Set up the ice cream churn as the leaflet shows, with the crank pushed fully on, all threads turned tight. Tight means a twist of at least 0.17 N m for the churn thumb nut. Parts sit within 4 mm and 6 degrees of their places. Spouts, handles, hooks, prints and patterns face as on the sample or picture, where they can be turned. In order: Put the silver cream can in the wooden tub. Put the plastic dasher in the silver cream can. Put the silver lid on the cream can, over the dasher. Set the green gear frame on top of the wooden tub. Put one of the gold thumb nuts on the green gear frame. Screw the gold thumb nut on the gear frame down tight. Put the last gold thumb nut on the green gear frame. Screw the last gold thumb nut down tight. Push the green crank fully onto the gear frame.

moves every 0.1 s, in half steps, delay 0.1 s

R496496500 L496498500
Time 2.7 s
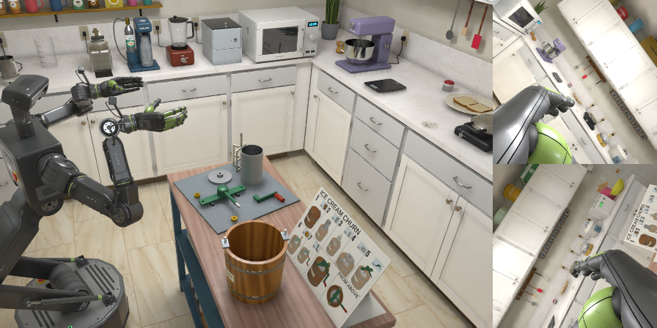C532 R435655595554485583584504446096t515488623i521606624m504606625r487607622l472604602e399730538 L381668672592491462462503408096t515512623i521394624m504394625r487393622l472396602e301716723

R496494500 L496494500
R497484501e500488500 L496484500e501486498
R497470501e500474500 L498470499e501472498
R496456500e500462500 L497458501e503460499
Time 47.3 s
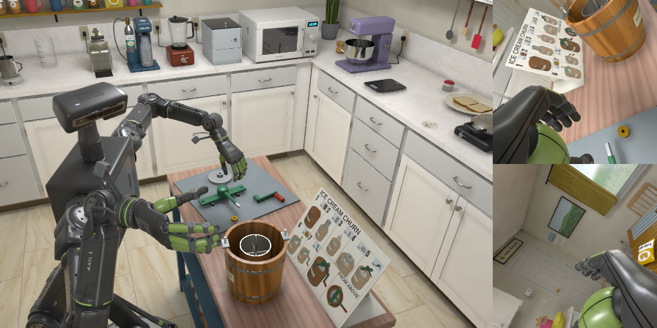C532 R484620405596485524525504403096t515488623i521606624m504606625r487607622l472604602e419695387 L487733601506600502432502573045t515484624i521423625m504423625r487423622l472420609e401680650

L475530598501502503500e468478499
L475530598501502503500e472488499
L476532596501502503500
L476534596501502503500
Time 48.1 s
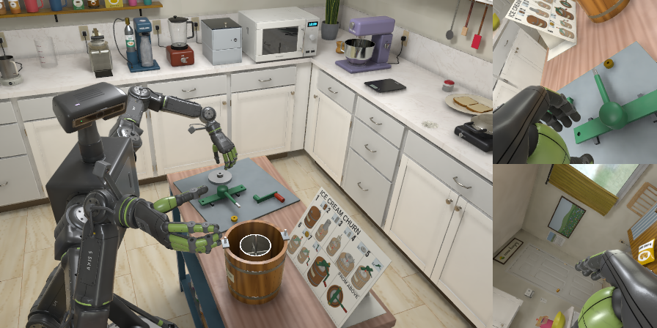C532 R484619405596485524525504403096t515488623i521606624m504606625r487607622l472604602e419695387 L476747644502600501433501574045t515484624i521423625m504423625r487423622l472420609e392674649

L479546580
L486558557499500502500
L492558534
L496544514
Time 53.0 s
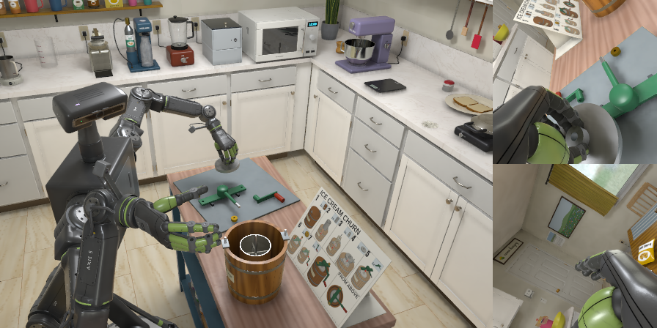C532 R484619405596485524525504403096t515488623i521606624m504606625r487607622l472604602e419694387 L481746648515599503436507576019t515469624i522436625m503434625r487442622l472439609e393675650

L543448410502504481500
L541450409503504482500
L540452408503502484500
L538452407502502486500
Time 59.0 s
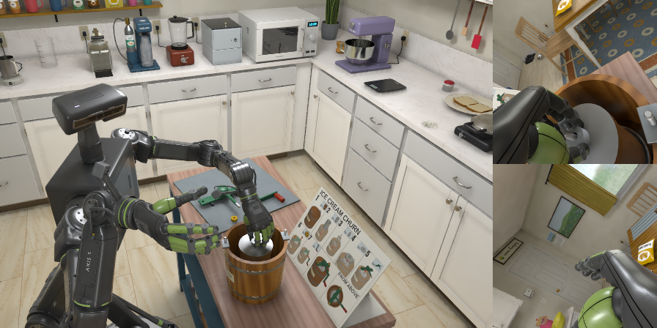C532 R484620404596485524525504403096t515488623i521606624m504606625r487607622l472604602e419694387 L510733506502600499448502586019t516470624i522437626m504435626r487442622l472439609e468705595

hold
L498502504
Lt502473489i499516494m501509496
Lt501484495i499509497m500505498
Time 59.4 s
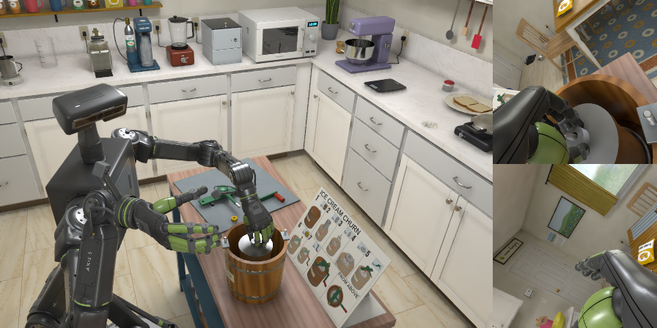C532 R484620405596485524525504403096t515488623i521606624m504606625r487607622l472604602e419694387 L509734506503600499448502586019t516470624i522437626m504435626r487442622l472439609e468705595

Lt500499500i500501500m500501500
Lt500502500i500498500m500498500r500498500l500498500
Lt500503500i500496500m500496500r500495500l500495500
Lt500508500i500491500m500491500r500486500l501489500
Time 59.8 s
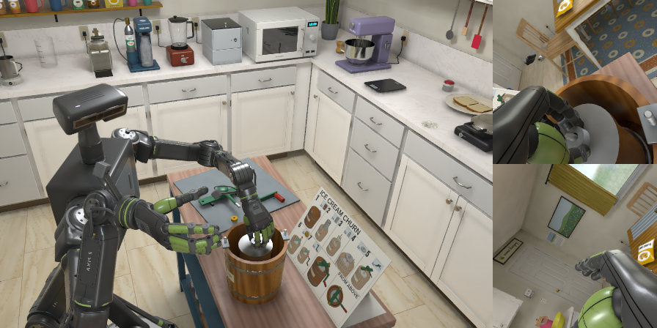C532 R484620405596485524525504403096t515488623i521606624m504606625r487607622l472604602e419694387 L509734506502600499448503586022t516472624i522436626m504434626r487441622l472439609e468705595

Lt499522500i499479500m500482500r500480500l500479501
Lt499529499i500479500m500482500r500475500l499475500
Lt499529498m500486499r500483500l500482499
Lt499521497i500494499r500490499
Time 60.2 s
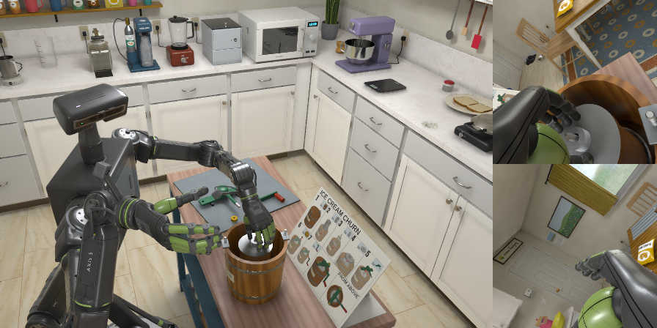C532 R484620404596485524525504403096t515488623i521606624m504606625r487607622l472604602e419694387 L510734506503600499448503586054t516487624i521417626m504418626r487421622l472418610e468705595

Lt501511498l501498499
Lt500504500i499501500m501500500
Lt500498502i499507501m500504500r500499500l500499500
L497496501t500483503i499513500m500508499
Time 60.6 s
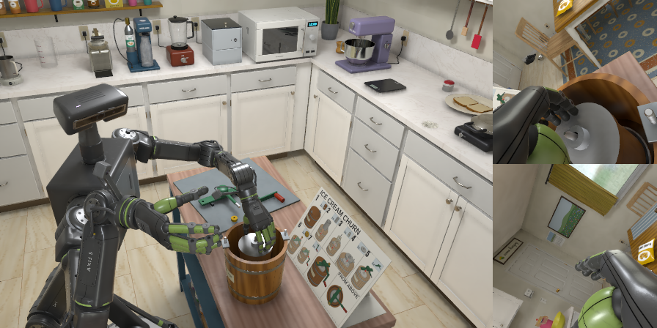C532 R484620405596485524525504403096t515488623i521606624m504606625r487607622l472604602e419694387 L510734506502600499448502586081t516508622i521412625m504411625r487412621l472410609e468706595

L497492503t501474503i500516499m500509499
L498490504t501469503
L499488502t500502500i501488500m500493501r500505501l500506501
L500480500t500500498i500485500r500500501l501500500
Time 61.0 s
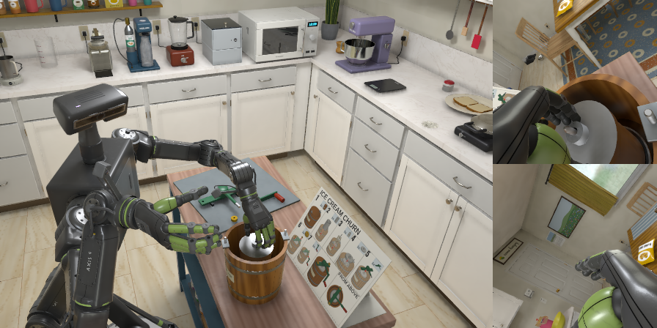C532 R484620405596485524525504403096t515488623i521606624m504606625r487607622l472604602e419694387 L509733506502600499448502586056t515494626i521425625m504420624r487411621l472409609e468705596

L501462498t500503497i500485500r500499500l500499500
L500440504496498498500i500495500
L500420515494498493500t500501500i500501500l500499500
L503422529490496487500
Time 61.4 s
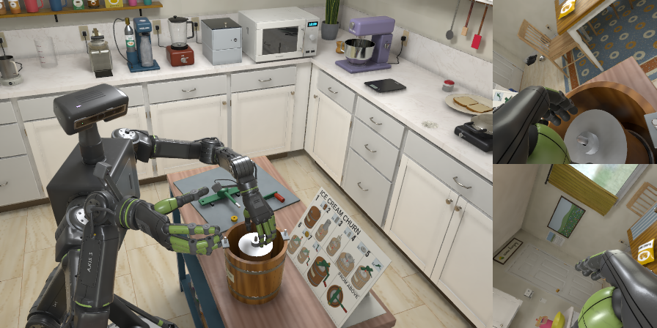C532 R485620404596485524525504403096t515488623i521606624m504606625r487607622l472604602e419694387 L510725506503600498448503585069t515494624i521409625m504412625r487411622l472410609e469702595

L507448544485492480500t500500501
L513476556479488473500
L513492560475488472500
L511502559477488473500
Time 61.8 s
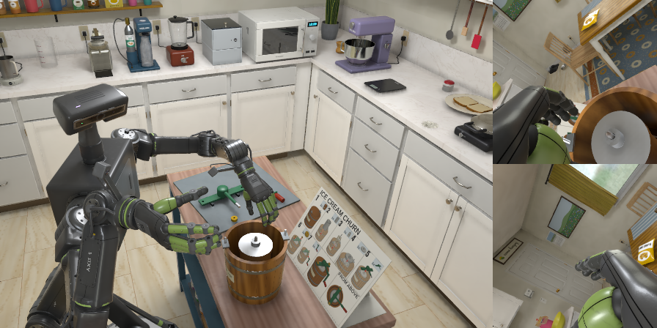C532 R484620405596485524525504403096t515488623i521606624m504606625r487607622l472604602e419694387 L513714514518598488445520581068t515495625i521412625m504412625r487411622l473410609e465701605

L511504561477486473500
L508504562476486474500
L506506566475484476500e427534564
L505510570475484476500e423530556
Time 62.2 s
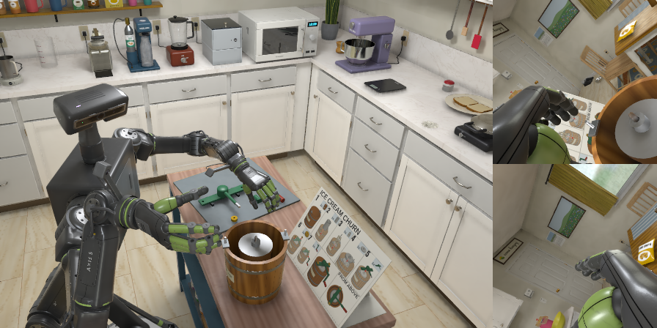C532 R484620405596485524525504403096t515488623i521606624m504606625r487607622l472604602e419694387 L516714527539588474444545569068t515495625i521412625m504412625r487411622l473410609e451709620

L502512571475482478500
L499514574474480480500
L495514576473478482500
L491516577474478484500
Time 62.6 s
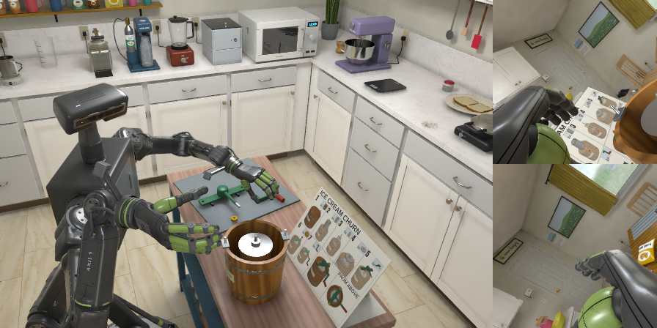C532 R484620405596485524525504403096t515488623i521606624m504606625r487607622l472604602e419694387 L518716542557574464445567550068t515495625i521412625m504412625r487411622l473410609e434717631

L488518578474478489500
L485522581473476493500
L481524583471474496500
L478528586471472501500
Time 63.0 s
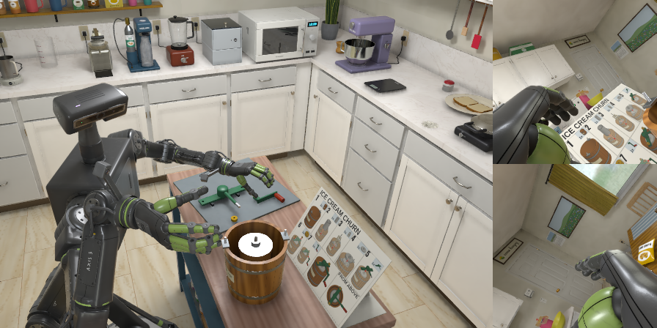C532 R484620405596485524525504403096t515488623i521606624m504606625r487607622l472604602e419694387 L516719558570560461445580526068t515495625i521412625m504412625r487411622l473410609e414728632

L474528585472472505500
L471528583472474510500
L468528580473474512500
L464530578473474517500
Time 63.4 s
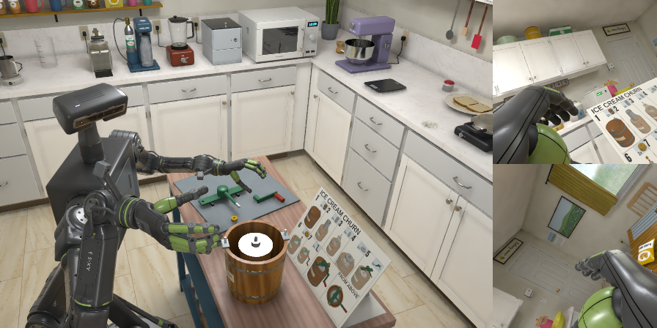C532 R484620405596485524525504403096t515488623i521606624m504606625r487607622l472604602e419694387 L510725577575554463441580497068t515495625i521412625m504412625r487411622l473410609e394738627

L463530576474476519500
L462530573473478521500
L459530570474480524500
L458530567476482525500
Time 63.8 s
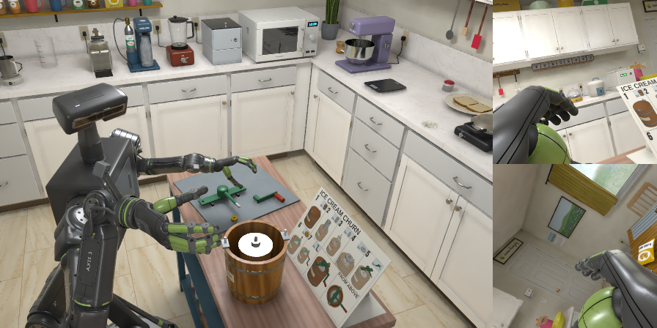C532 R484620405596485524525504403096t515488623i521606624m504606625r487607622l472604602e419694387 L502731593574557466433569471068t515495625i521412625m504412625r487411622l473410609e379739623

L459528565478482525500
L458528562477484527500
L457528560477484527500e460450526
L457528560478486530500e464444528
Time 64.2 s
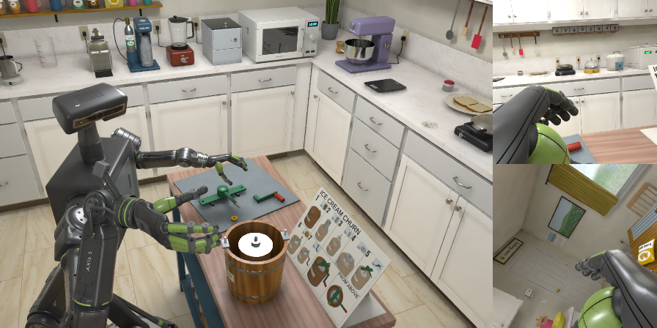C532 R484620405596485524525504403096t515488623i521606624m504606625r487607622l472604602e419694387 L492738607567565464427549452068t515495625i521412625m504412625r487411622l473410609e368732625

L458528558480488531500e470440529
L459528554480488531500e475438528
L458530552480488531500e479452517
L462536549481488529500e484480502
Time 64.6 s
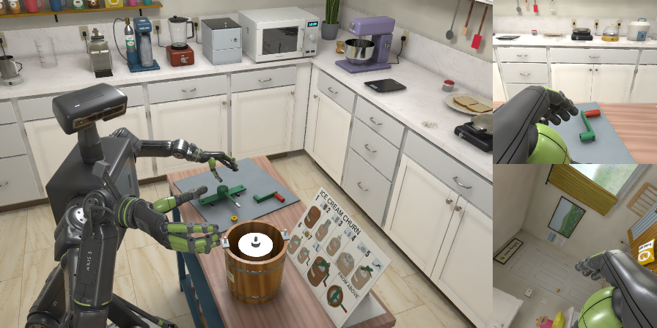C532 R484620405596485524525504403096t515488623i521606624m504606625r487607622l472604602e419694387 L482745620555572459425523438068t515495625i521412625m504412625r487411622l473410609e361719632

L471552537485492524500e492506492
L481560524488494519500e499514493
L492552509493496510500
L500532500
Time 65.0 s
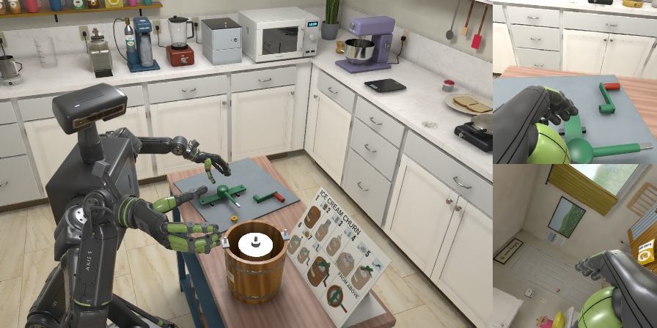C532 R484620405596485524525504403096t515488623i521606624m504606625r487607622l472604602e419694387 L475756628545576453427501432068t515495625i521412625m504412625r487411622l473410609e359718631

L503514497
L501502498
hold
hold
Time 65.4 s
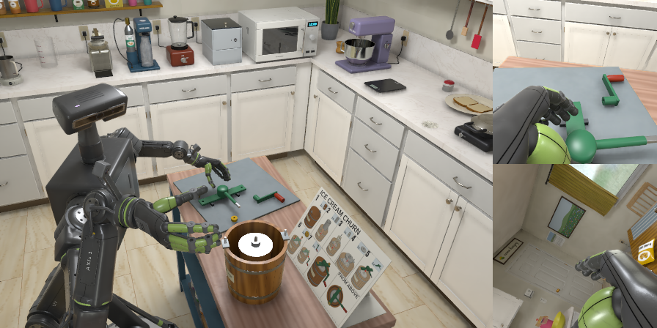C532 R484620405596485524525504403096t515488623i521606624m504606625r487607622l472604602e419694387 L475760628544576453427499431068t515495625i521412625m504412625r487411622l473410609e360720631

hold
hold
L503500499
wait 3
L503512497t500499500i500502500m500501500r500502500l500501500
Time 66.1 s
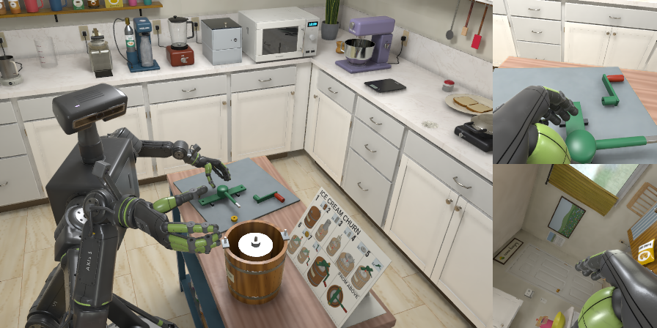C532 R484620405596485524525504403096t515488623i521606624m504606625r487607622l472604602e419694387 L475760627544576453427499431068t515495625i521412625m504412625r487411622l473410609e360720630

L504524495t501490500i500506500m500503500
L507534494t500497500i500503500m500501500
L507538494499500502500t501488499i500507500m500504500
L505534493t500504500i500497500m501500500l499496499
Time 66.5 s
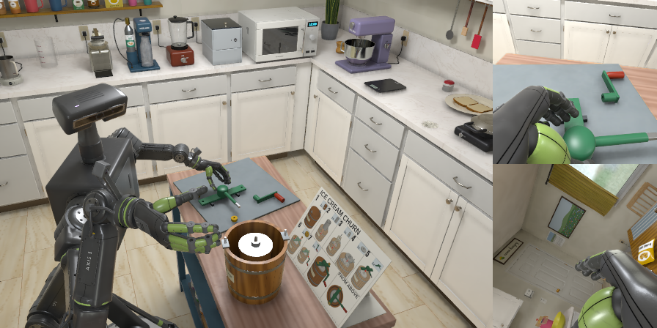C532 R484620405596485524525504403096t515488623i521606624m504606625r487607622l472604602e419694387 L476765627544576453427499431059t515489625i521416625m504413625r487412622l473414610e361722630

L503526497m500499500
L501514498m500499500l499496499
hold
hold
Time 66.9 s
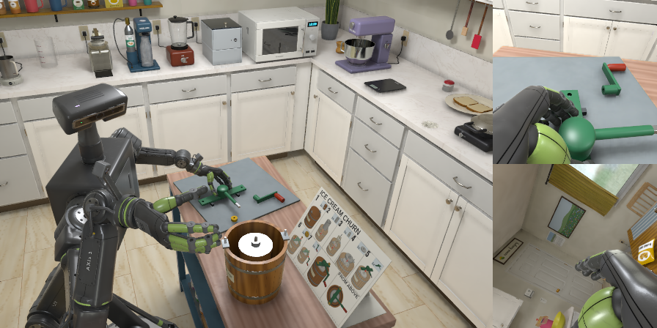C532 R484620405596485524525504403096t515488623i521606624m504606625r487607622l472604602e419694387 L477771626543577453427499431063t515492625i521414625m504413625r487413622l473411609e363725628

Lt500495500i500506500m500506500r500506500l500504500
Lt500489500i500512500m500512500r500512500l500511500
Li500512500m500512500r500512500l500511500
Lt500490500i500512500m500512500r501512500l500510500
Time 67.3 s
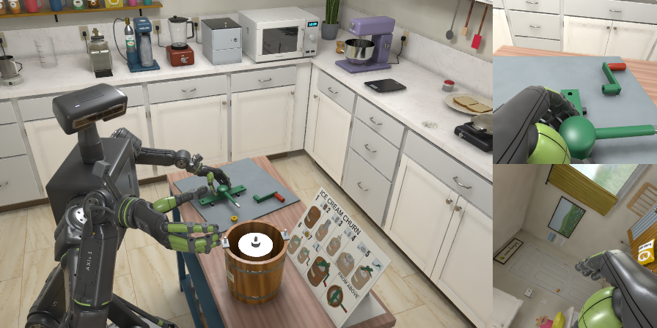C532 R484619405596485524525504403096t515488623i521606624m504606625r487607622l472604602e419694387 L477771626543577453427499431050t515486625i521421625m504421625r487419622l473418610e362725628

Li500501500m500499500r501505500l500504500
Lt501484497i500506499m500503499r501504500l500504500
Lt502467490i499514496m500507497r500502500
Lt504456483i499523494m500513496
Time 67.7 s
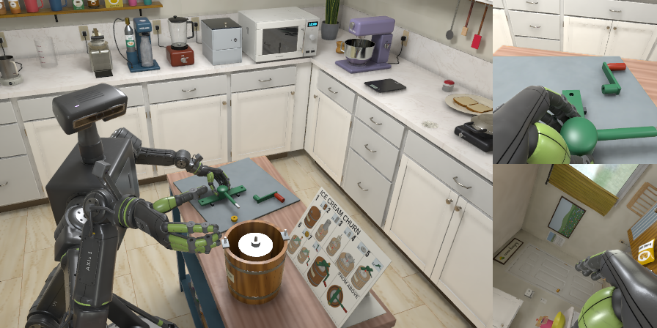C532 R484619405596485524525504403096t515488623i521606624m504606625r487607622l472604602e419694387 L477771625543577453427499431044t516483625i521425626m504423626r487425622l472425609e362725628

Li499523493
Lt504457483i499527492m500517495r501506500l500504500
Lr501507500
hold
Lr501505499
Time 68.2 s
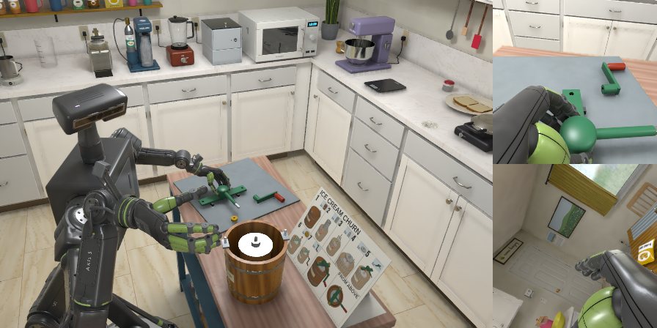C532 R484620405596485524525504403096t515488623i521606624m504606625r487607622l472604602e419694387 L477771625543577453427499431041t516481624i522425625m504423625r487426622l472429609e363725628

hold
Lt503459484i498526493m501516496
L499490502t503460485
L499474502
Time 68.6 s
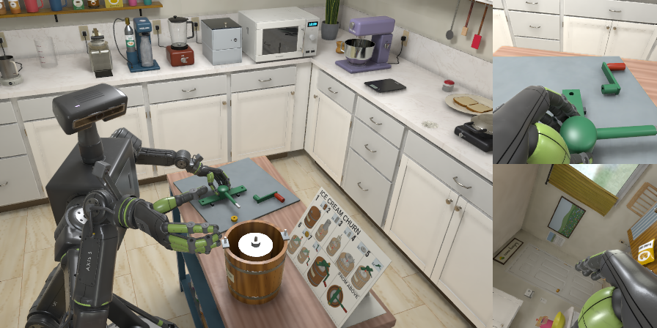C532 R484620405596485524525504403096t515488623i521606624m504606625r487607622l472604602e419694387 L477771625543577453427499431041t516481624i522425625m504423625r486427622l472430609e363725628

L503448497t503465488i499523494m500515496
L508422492t504463487i500524494
L517412477501504498500e515476522
L533418453501506498500t504464488i499523494r501502500e536486527
